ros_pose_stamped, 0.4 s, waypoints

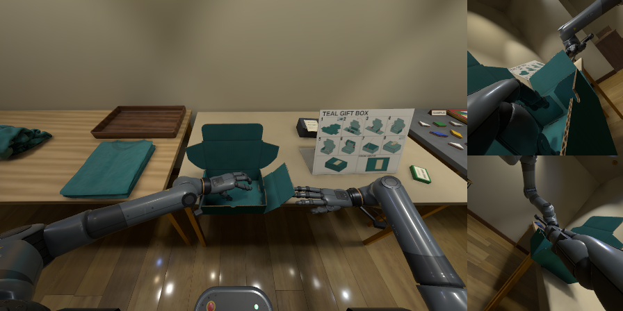R 402 -290 817, 5 55 -83, 7 83 55, 28, tips 58 103 74, 33 142 97, 6 154 100, -22 144 97. L 474 -22 828, 19 -53 -82, -25 78 -57, 84, tips 19 3 124, 28 -93 127, 6 -103 125, -18 -103 121. Base. Head 0 45. Camera 129 0 1381, 71 0 -71, 0 -100 0
right_pose: {position: {x: 0.4024, y: -0.2903, z: 0.8172}, orientation: {x: 0.042, y: 0.957, z: 0.288, w: 0.013}}
right_gripper: {position: 0.0284}
right_thumb: {thumb_x: 0.0579, thumb_y: 0.1032, thumb_z: 0.0742}
right_index: {index_x: 0.0333, index_y: 0.1423, index_z: 0.0968}
right_middle: {middle_x: 0.0056, middle_y: 0.1538, middle_z: 0.1004}
right_ring: {ring_x: -0.0219, ring_y: 0.1440, ring_z: 0.0969}
left_pose: {position: {x: 0.4741, y: -0.0225, z: 0.8275}, orientation: {x: -0.152, y: 0.942, z: -0.293, w: 0.055}}
left_gripper: {position: 0.0840}
left_thumb: {thumb_x: 0.0192, thumb_y: 0.0030, thumb_z: 0.1240}
left_index: {index_x: 0.0277, index_y: -0.0925, index_z: 0.1273}
left_middle: {middle_x: 0.0056, middle_y: -0.1025, middle_z: 0.1247}
left_ring: {ring_x: -0.0176, ring_y: -0.1025, ring_z: 0.1212}
base: {forward: 0.0000, left: 0.0000, turn_left: 0.000}
head: {pan: -0.001, tilt: 0.786}

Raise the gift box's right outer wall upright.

right_pose: {position: {x: 0.4174, y: -0.2753, z: 0.8322}, orientation: {x: -0.005, y: 0.962, z: 0.273, w: -0.003}}
right_gripper: {position: 0.0289}
right_thumb: {thumb_x: 0.0579, thumb_y: 0.1037, thumb_z: 0.0744}
right_index: {index_x: 0.0329, index_y: 0.1419, index_z: 0.0971}
right_middle: {middle_x: 0.0056, middle_y: 0.1527, middle_z: 0.1005}
right_ring: {ring_x: -0.0217, ring_y: 0.1435, ring_z: 0.0973}
left_pose: {position: {x: 0.4761, y: -0.0265, z: 0.8155}, orientation: {x: -0.238, y: 0.926, z: -0.282, w: 0.076}}
left_gripper: {position: 0.0857}
left_thumb: {thumb_x: 0.0166, thumb_y: 0.0053, thumb_z: 0.1239}
left_index: {index_x: 0.0280, index_y: -0.0999, index_z: 0.1245}
left_middle: {middle_x: 0.0056, middle_y: -0.0993, middle_z: 0.1247}
left_ring: {ring_x: -0.0176, ring_y: -0.0992, ring_z: 0.1211}
base: {forward: 0.0000, left: 0.0000, turn_left: -0.001}
